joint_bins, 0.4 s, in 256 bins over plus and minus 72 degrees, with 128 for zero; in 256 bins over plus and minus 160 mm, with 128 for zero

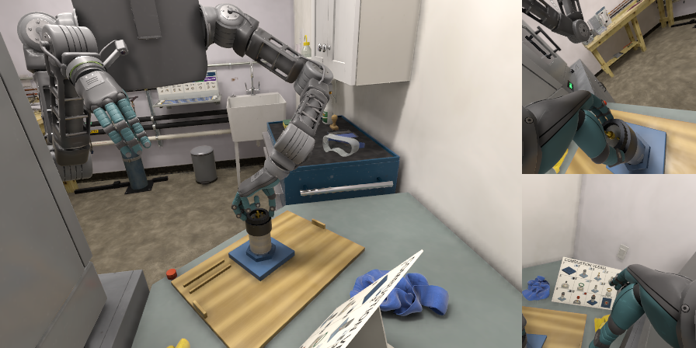R joints 15 7 -18 136 11 -99 31, 466 -90 432, 12 31 -94, 99 3 14, 96, tips 15 -12 123, 21 106 124, 4 106 125, -13 107 122. L joints 42 45 -68 93 94 -68 -81, 418 144 161, 0 0 -100, 42 91 0, 56, tips 17 -8 125, 24 -77 125, 7 -80 125, -10 -42 57. Torso joints 600. Base. Camera 1035 -87 589, -84 34 -43, 41 91 -7

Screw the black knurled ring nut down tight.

128 128 128 128 128 127 128 255 128 128 128 128 128 128 128 128 128 128 128 128 128 131 128 130 129 131 132 199 128 137 128 127 116 128 128 119 128 128 128 131 127 128 128 128
